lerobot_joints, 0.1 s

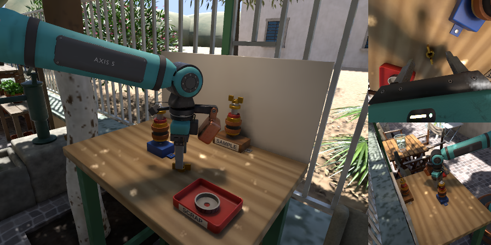R joints 1 -3 108 0 75 31, 617 -13 49, 0 0 -100, 54 84 0, 80. Camera 369 -516 366, 42 84 -35, 90 -45 2
{"j1.pos": 1.4, "j2.pos": -3.1, "j3.pos": 108.5, "j4.pos": 0.2, "j5.pos": 74.6, "j6.pos": 31.4, "grip.pos": 72}

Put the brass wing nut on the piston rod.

{"j1.pos": 1.2, "j2.pos": -3.1, "j3.pos": 109.4, "j4.pos": -0.1, "j5.pos": 73.2, "j6.pos": 31.6, "grip.pos": 41}
